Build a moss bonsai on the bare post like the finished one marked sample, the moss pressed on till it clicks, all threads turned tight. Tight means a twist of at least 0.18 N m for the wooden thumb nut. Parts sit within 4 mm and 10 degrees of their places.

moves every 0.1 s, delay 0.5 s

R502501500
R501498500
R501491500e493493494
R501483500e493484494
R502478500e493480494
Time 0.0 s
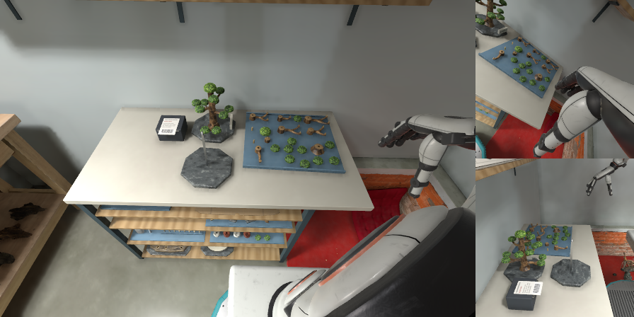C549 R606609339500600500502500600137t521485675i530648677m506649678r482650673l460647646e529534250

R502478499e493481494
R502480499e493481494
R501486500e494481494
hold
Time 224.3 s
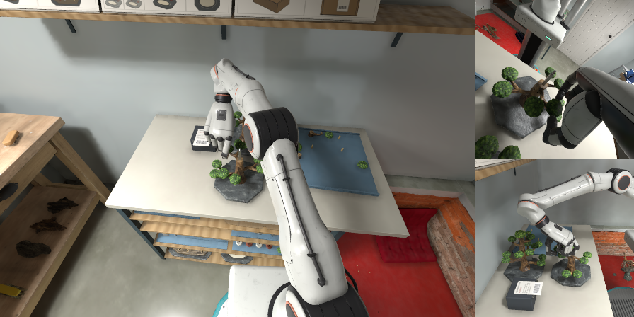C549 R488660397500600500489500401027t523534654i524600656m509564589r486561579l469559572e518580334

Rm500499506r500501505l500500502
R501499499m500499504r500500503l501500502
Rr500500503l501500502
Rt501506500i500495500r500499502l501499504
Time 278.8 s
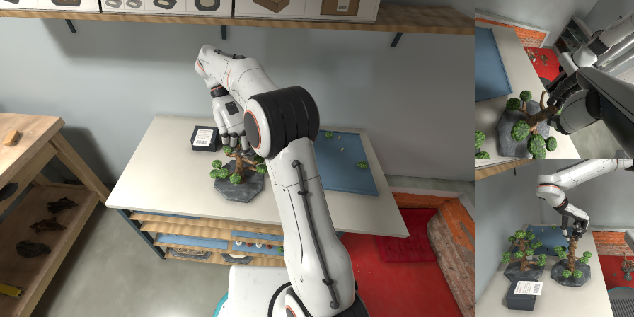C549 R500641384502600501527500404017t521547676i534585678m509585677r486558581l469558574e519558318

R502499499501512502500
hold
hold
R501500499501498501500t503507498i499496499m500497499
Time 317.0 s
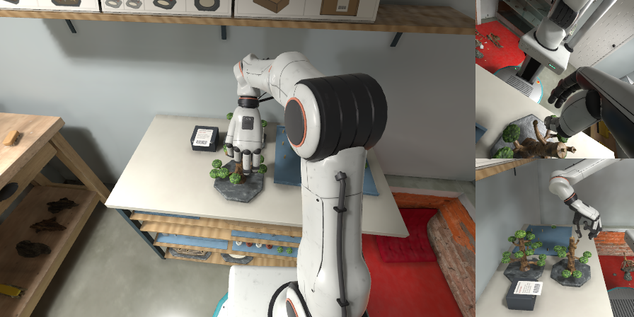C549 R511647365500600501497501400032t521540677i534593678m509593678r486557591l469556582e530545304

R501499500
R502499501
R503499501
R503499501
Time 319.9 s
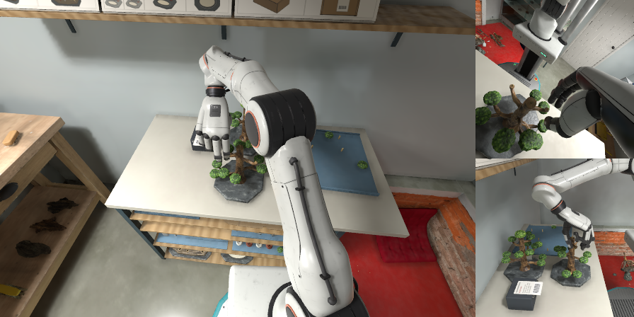C549 R484646382501600499498499400032t521540677i534593678m509593678r486557594l470555584e516564323

hold
R502499500
R503499500
R503499500
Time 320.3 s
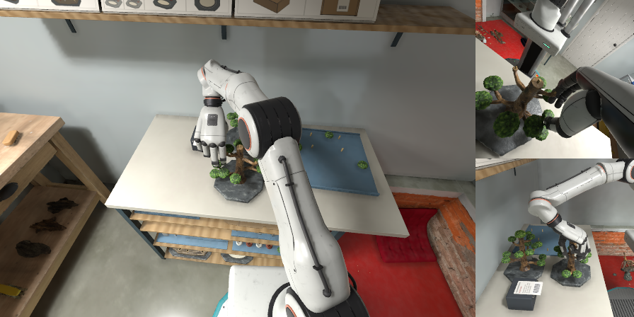C549 R482656384501600499498499400032t521540677i534593678m509593678r486557594l470555584e515568325

R503499500
R503499500
hold
hold
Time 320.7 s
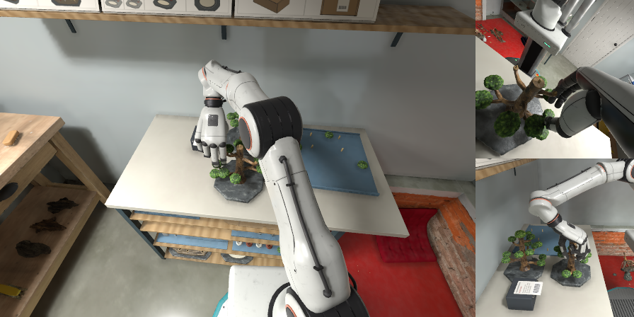C549 R482656385500600500498500400032t521540677i534593678m509593678r486557594l470555584e515568325

hold
R499498498
R499496497
R499488498
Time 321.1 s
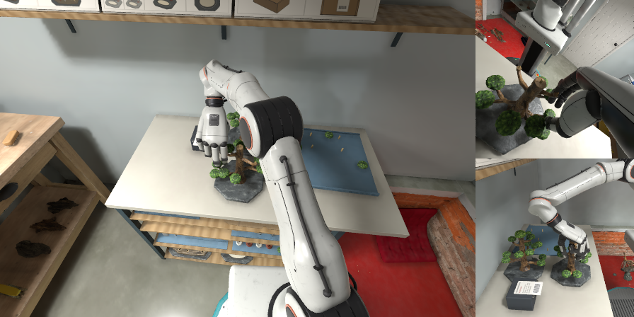C549 R483656385500600500498500400032t521540677i534593678m509593678r486557594l470555584e516568326

R497480498
R482478498500499500500
R468482498500495500500
R472485496500487500500
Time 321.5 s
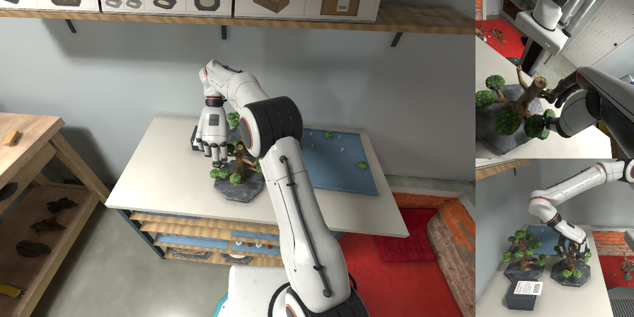C549 R483655385500600500498500400032t521540677i534593678m509593678r486557594l470555584e516567325

R487485494500480500500
R498483493500476500500
R502482492500473500500
R504482490500471499500
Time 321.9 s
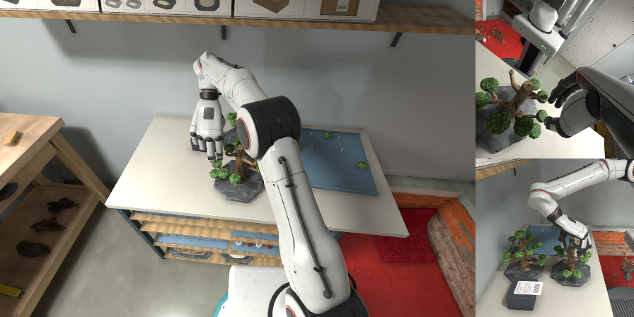C549 R475647385500600500501500400032t521540677i534593678m509593678r486557594l470555584e512569325

R505483489500471498500
R505481489500470499500
R506481489500469499500
R506481489500469498500
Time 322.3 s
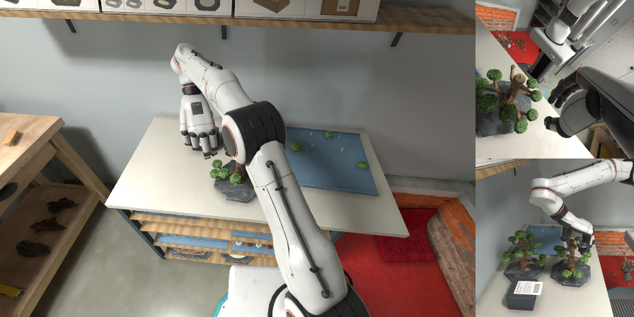C549 R472640382498600500536501407032t521540677i534593678m509593678r486557594l470555584e507568321

R506480489500468498500
R506480489500468499500
R506479489500469499500
R506480489500469499500
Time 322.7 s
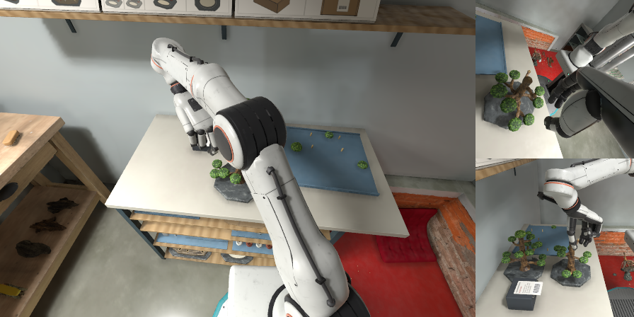C549 R474632379498600501573502432032t521540677i534593678m509593678r486557594l470555584e505559312

R506480489500468499500
R506480488501469499500
R506479488501468499500
R507480487500468499500
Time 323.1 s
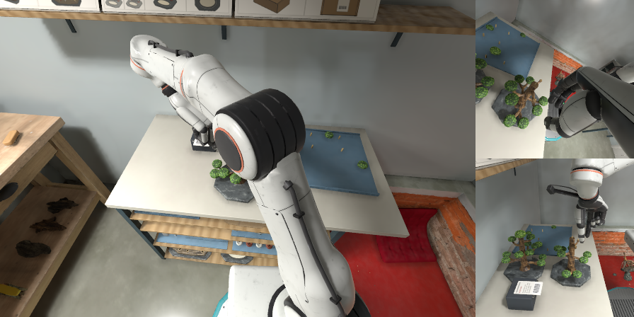C549 R476623375499600500596501473032t521540677i534593678m509593678r486557594l470555584e509548299

R507485487500469500500
R505499490501469500500
R502512495501469500500
R500519501501469500500
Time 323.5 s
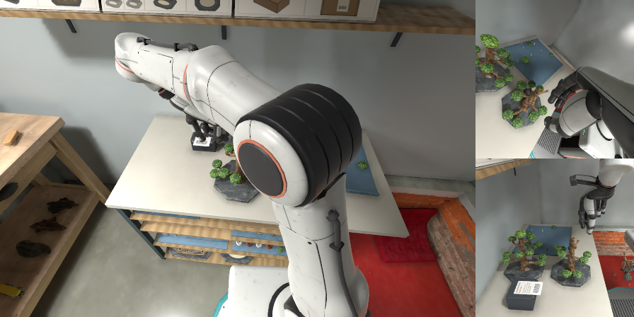C549 R478615370499600500597501523032t521540677i534593678m509593678r486557594l470555584e518538284

R499520504501469501500
R499521504501469501500
R498521505501469501500
R498520505501469501500
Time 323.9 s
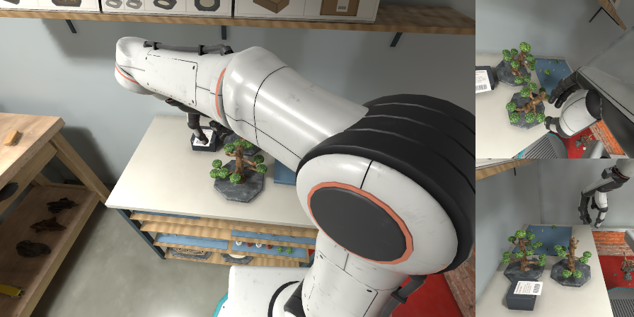C549 R480614367500600500576500565032t521540677i534593678m509593678r486557594l470555584e530533270

R499520505501469501500
R499520506501469502500
R498520506501470502500
R499517506501473502500
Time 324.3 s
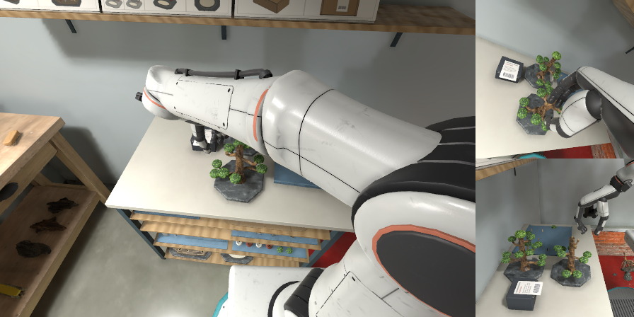C549 R479624369500600499537500593032t521540677i534593678m509593678r486557594l470555584e537532263

R499514505501477502500
R500512504501481502500
R500511503501484501500
R500510504501485501500
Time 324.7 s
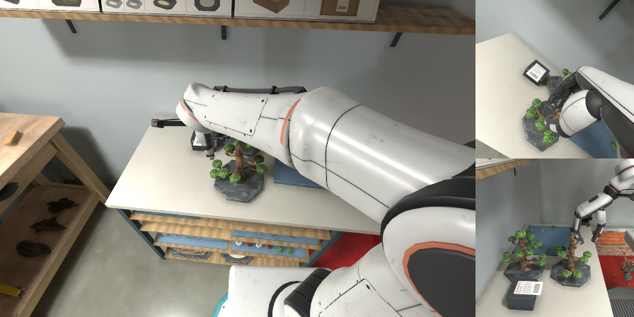C549 R477633371501600499490501600032t521540677i534593678m509593678r486557594l470555584e540532261

R500509504500486501500
R500509503500486501500
R500509503500486501500
R500509503500486501500
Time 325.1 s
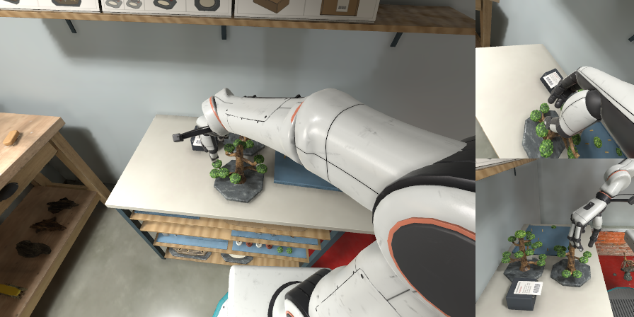C549 R476639373501600500460500592032t521540677i534593678m509593678r486557594l470555584e539532263

R499510503500485501500
R499511504500483501500
R499512504500482502500
R499513504499481502500
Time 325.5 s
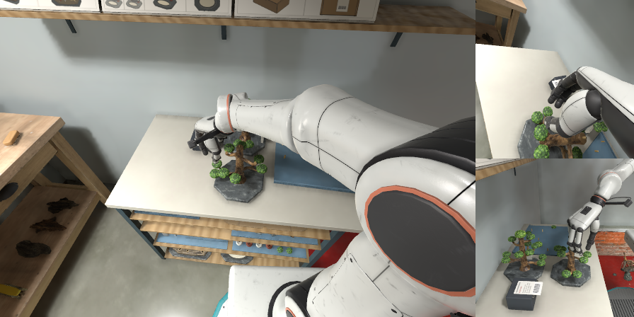C549 R475643375501600500441500580032t521540677i534593678m509593678r486557594l470555584e537532268

R499513504499481501500
R499512503500482501500
R499513502500481501500
R500513502500481500500
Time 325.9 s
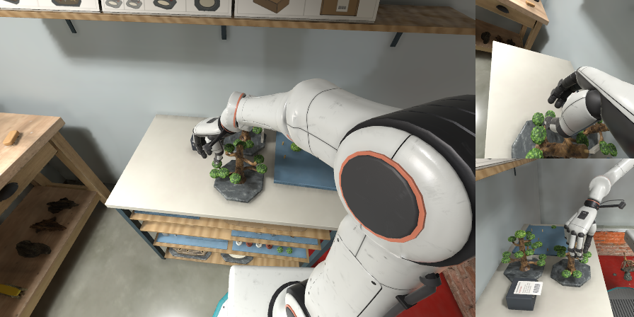C549 R475648376500600501422500563032t521540677i534593678m509593678r486557594l470555584e535533275

R500514502499483500500
R500517502499489501500
R500520501500495501500
R501513500
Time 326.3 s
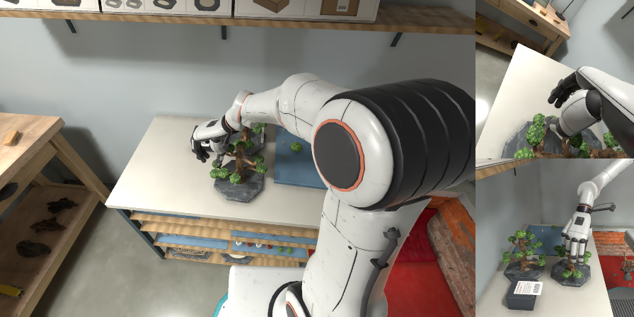C549 R473654378500600501407500537032t521540677i534593678m509593678r486557594l470555584e533536286

R501504499500500500500
hold
hold
hold
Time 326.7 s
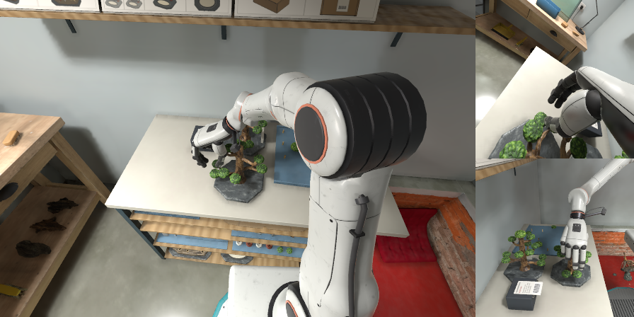C549 R473662379500600500402500519032t521540677i534593678m509593678r486557594l470555584e531540295

R502499498
R503499497
R503498496
hold
R502499498
hold
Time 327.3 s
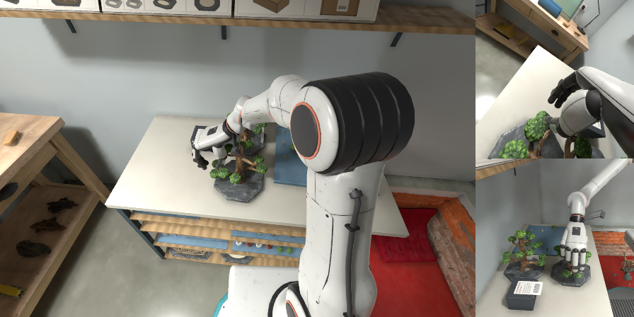C549 R473663379500600500402500519032t521540677i534593678m509593678r486557594l470555584e531541296

hold
hold
R500498500
R499496501
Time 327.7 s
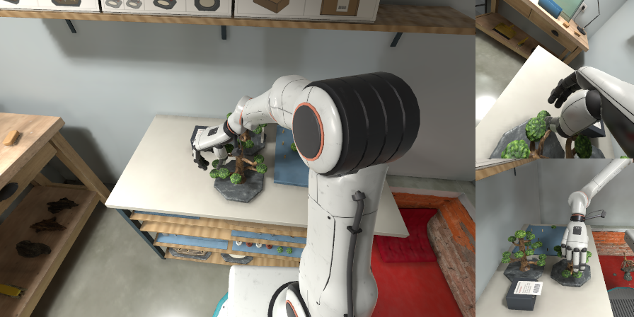C549 R474663378500600500402500520032t521540677i534593678m509593678r486557594l470555584e531540295

R499488500
R500478499500499500500
R501465499500496500500
R502456500500493500500
R507457505500491500500
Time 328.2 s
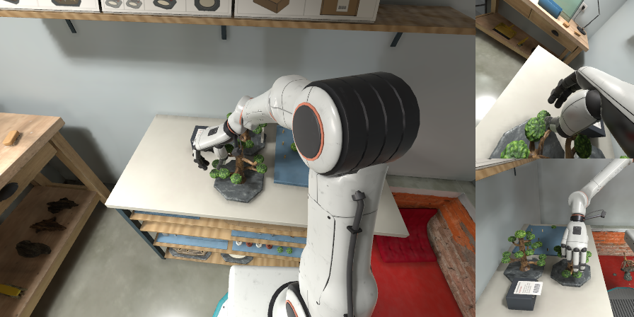C549 R473662378500600500402500519032t521540677i534593678m509593678r486557594l470555584e531540295

R513465510499491500500
R517486514499493500500
R517504515499495500500
R511515510
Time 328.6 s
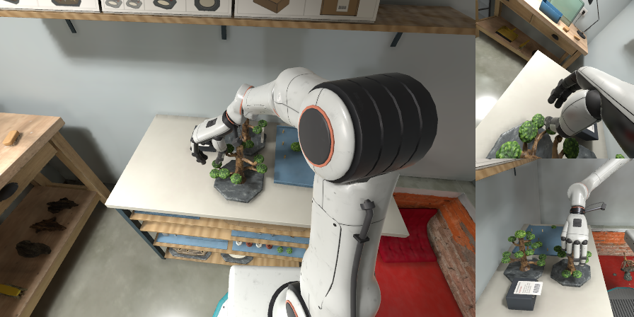C549 R473649379500600501401500514032t521540677i534593678m509593678r486557594l470555584e532538291

R506515504
R502509500
hold
hold
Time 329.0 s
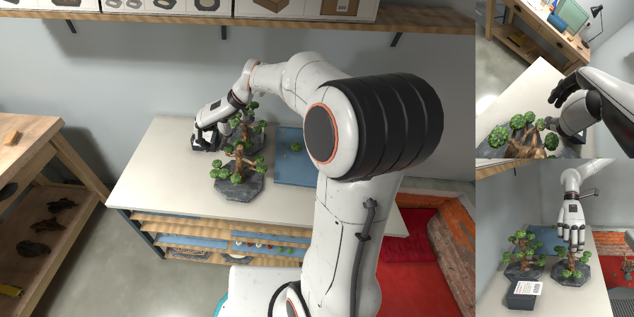C549 R479641384499600501400499503032t521540677i534593678m509593678r486557594l470555584e533540295

hold
R501499498500499500500
hold
R502499497
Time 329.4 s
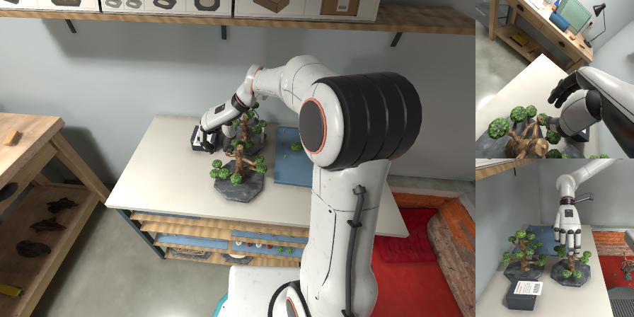C549 R480646386500600500400500503032t521540677i534593678m509593678r486557594l470555584e533541298

R502499496
R502498495
hold
hold
R501500498
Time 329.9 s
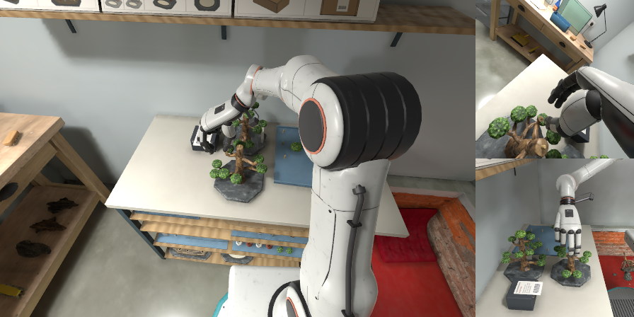C549 R480646385500600500400500502032t521540677i534593678m509593678r486557594l470555584e533541297

hold
R501499499
hold
R501498500
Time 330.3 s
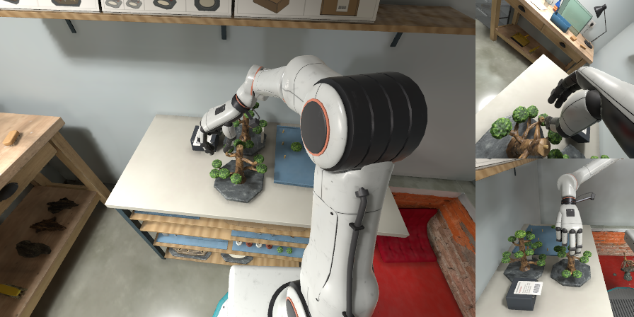C549 R481645384500600500400500502032t521540677i534593678m509593678r486557594l470555584e534540297

R500498501
R500492501
R501484499
R502477497500504500500
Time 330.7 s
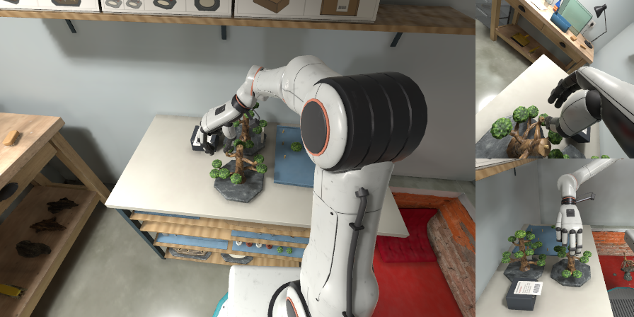C549 R481645384500600500400500502032t521540677i534593678m509593678r486557594l470555584e534540297

R505475495500511500500
R506476493500516500500
R507478492500518500500
R508480491500520500500
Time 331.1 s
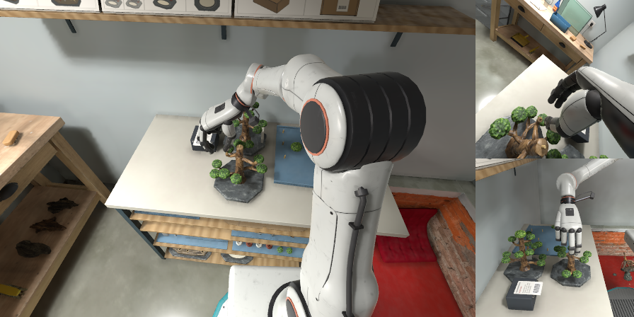C549 R481642385500600500400500502032t521540677i534593678m509593678r486557594l470555584e534540296

R509478490500522500500
R510475489501524500500
R510473488501526499500
R510474488500526499500
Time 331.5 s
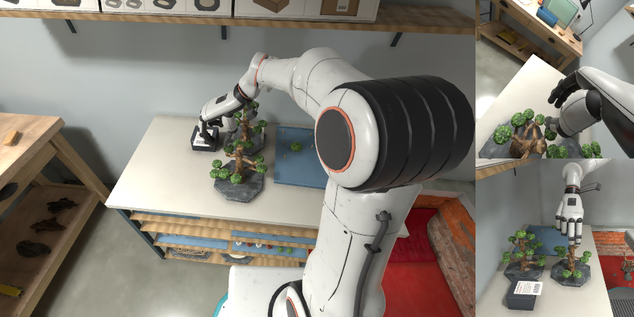C549 R483632383500600500403500523032t521540677i534593678m509593678r486557594l470555584e536536285

R510474489500526499500
R510476490500524499500
R510477490500523499500
R512480492500523499500
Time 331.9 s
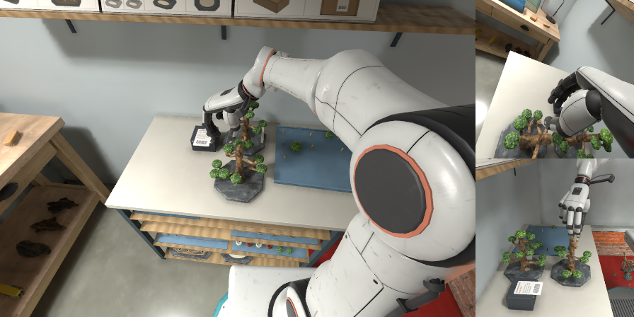C549 R487621378499600500421500561032t521540677i534593678m509593678r486557594l470555584e539532267

R516484493500523499500
R516494497500523499500
R513508504500522498500
R509518509500522498500
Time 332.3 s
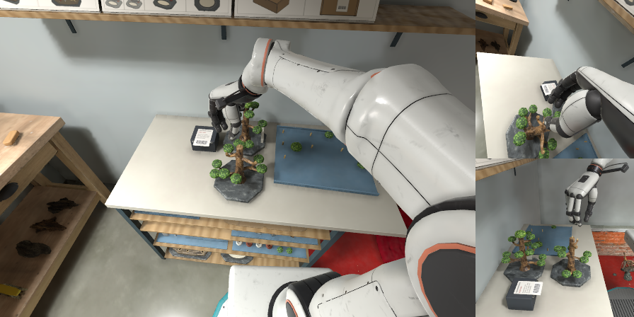C549 R491612374499600500446500584032t521540677i534593678m509593678r486557594l470555584e543532252

R506522510500522498500
R504522509500522499500
R504524509500523499500
R504524510500523498500
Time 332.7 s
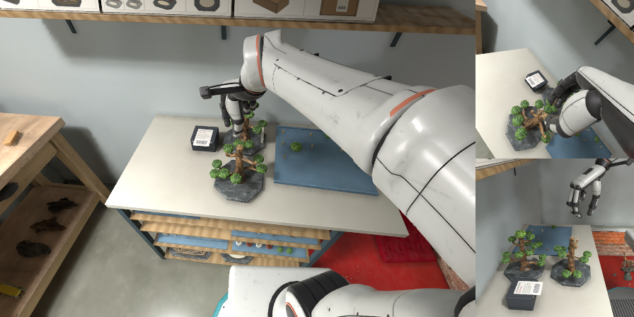C549 R497610374498600500478499598032t521540677i534593678m509593678r486557594l470555584e545533247

R503524509500523498500
R503523509500522499500
R503521509500520499500
R502518507499517499500
